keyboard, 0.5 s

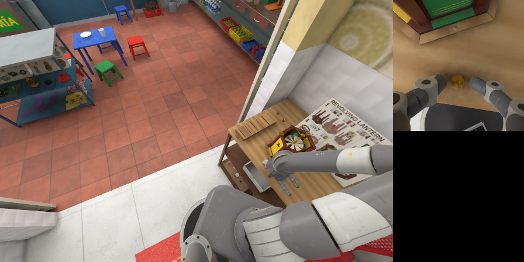R 442 894 255, 25 96 13, 61 -5 -79, 30, tips 0 -28 176, 30 125 157, 0 25 178, -30 124 157. Base. Camera 924, 0 86 51, 100 1 0

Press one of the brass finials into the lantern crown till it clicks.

> f3 x16 thumb 0 7 0 middle 0 -8 0
